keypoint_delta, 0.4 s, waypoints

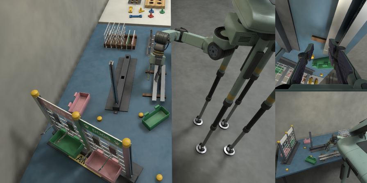R 92 827 844, -19 90 -40, 97 22 4, 38. Base. Camera 931, 0 75 66, 100 0 0

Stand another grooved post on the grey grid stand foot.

R506532532532505485535480469 B500500500
